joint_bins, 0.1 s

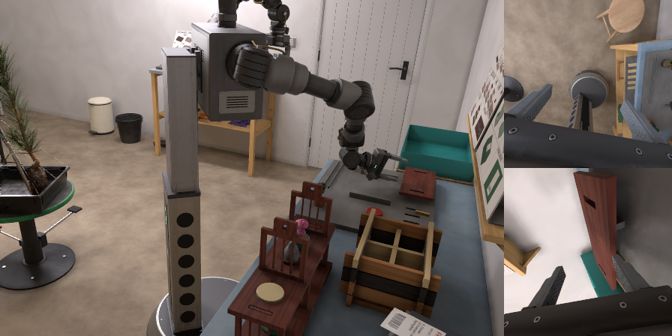R joints 76 0 -139 68 -39 -72 97, 710 -161 99, 94 -24 -25, -21 18 -96, 76. L joints 149 55 -124 136 -80 34 -166, 360 360 424, 0 0 -100, 50 -87 0, 110. Torso joints 882. Base. Camera -282 -1409 732, 27 87 -40, 96 -28 4

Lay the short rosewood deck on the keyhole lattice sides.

126 126 123 120 136 132 125 177 128 128 128 128 128 128 128 255 128 128 128 128
